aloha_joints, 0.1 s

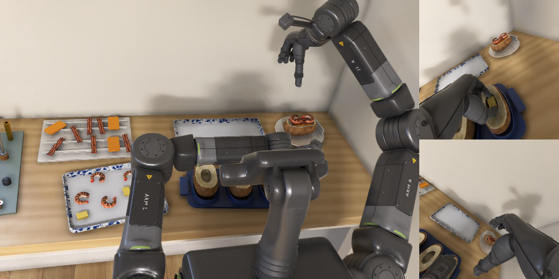R joints 133 31 -74 69 -98 103 -143, 560 -203 1226, 0 0 -100, 100 0 0, 96, tips 15 -12 123, 21 106 124, 4 106 125, -13 107 122, -28 104 102. L joints 108 -6 -89 86 62 -77 93, 485 -205 923, -3 -22 -98, -99 12 1, 13, tips 16 -27 124, 15 -65 125, 7 -45 64, -10 -42 57, -22 -42 52. Torso joints 186. Base. Camera -291 246 1732, 74 -23 -63, -20 -97 11
[1.884, -0.104, -1.561, 1.493, 1.087, -1.341, 1.629, 0.13, 0.016, -0.027, 0.124, 0.015, -0.065, 0.125, 0.007, -0.045, 0.064, -0.010, -0.042, 0.057, -0.022, -0.042, 0.052, 2.319, 0.548, -1.286, 1.212, -1.707, 1.793, -2.500, 1.00, 0.015, -0.012, 0.123, 0.021, 0.106, 0.124, 0.004, 0.106, 0.125, -0.013, 0.107, 0.122, -0.028, 0.104, 0.102, 0.186, 0.000, 0.000, 0.000]

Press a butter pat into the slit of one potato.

[1.882, -0.102, -1.565, 1.497, 1.084, -1.338, 1.629, 0.10, 0.016, -0.028, 0.124, 0.015, -0.063, 0.125, 0.007, -0.045, 0.064, -0.010, -0.042, 0.057, -0.022, -0.042, 0.052, 2.320, 0.548, -1.286, 1.212, -1.707, 1.793, -2.500, 1.00, 0.015, -0.012, 0.123, 0.021, 0.106, 0.124, 0.004, 0.106, 0.125, -0.013, 0.107, 0.122, -0.028, 0.104, 0.102, 0.185, 0.000, 0.000, 0.000]
